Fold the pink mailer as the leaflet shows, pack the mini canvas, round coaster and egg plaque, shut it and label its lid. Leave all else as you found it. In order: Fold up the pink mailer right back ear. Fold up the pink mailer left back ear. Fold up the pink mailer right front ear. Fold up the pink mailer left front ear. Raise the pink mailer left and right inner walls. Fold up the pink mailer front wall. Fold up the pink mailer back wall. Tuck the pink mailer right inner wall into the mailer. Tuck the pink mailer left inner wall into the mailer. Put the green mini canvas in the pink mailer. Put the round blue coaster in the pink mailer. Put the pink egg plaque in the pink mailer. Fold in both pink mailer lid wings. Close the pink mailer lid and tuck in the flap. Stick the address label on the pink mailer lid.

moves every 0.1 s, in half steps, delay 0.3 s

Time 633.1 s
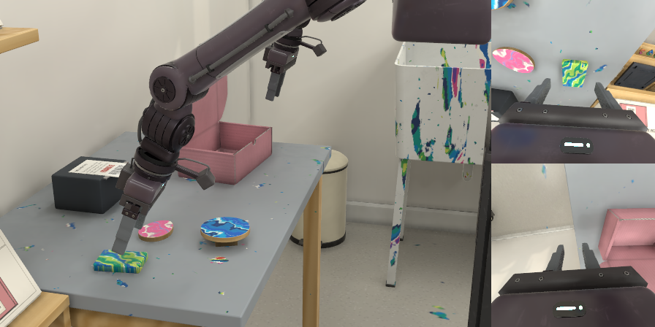C520 R515614688476597508467500406035e586523727 L447633522463593506484500401087e527523490

hold
hold
L502498501500502500480
hold
hold
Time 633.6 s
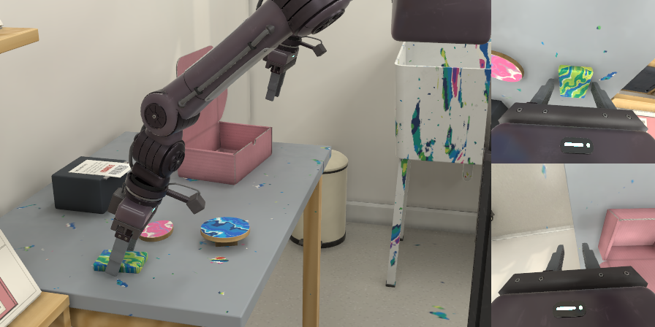C520 R515614688476597508467500406035e586523727 L444641522463593506484500401073e522527495

hold
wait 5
L503496499
hold
hold
L502498501
